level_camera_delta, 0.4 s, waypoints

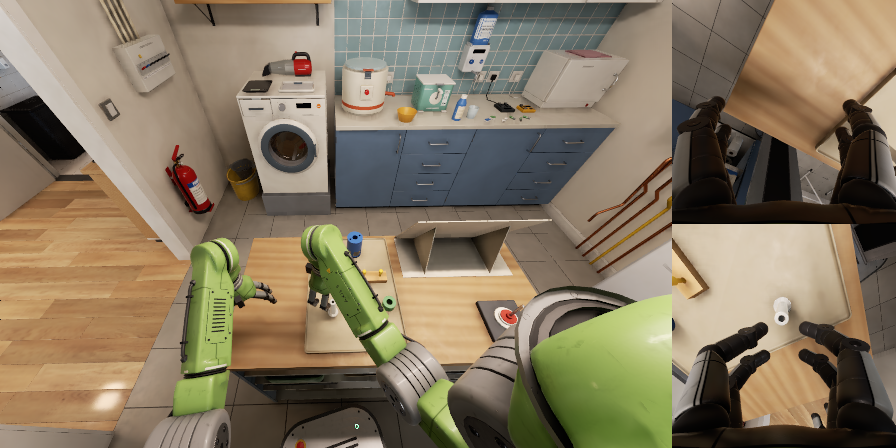R -30 668 329, 0 100 0, -40 0 -92, 34, tips 19 -25 146, 18 25 146, -18 26 146, -18 -25 146. L -256 671 288, 0 100 0, 83 0 55, 126, tips 18 74 147, 18 -74 147, -18 -74 147, -18 74 147. Base. Camera 1650, 0 73 68, 100 0 0

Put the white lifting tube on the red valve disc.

R503520501500500500492t500502500i500498500m500498500r500502500 L500500500 B500500500
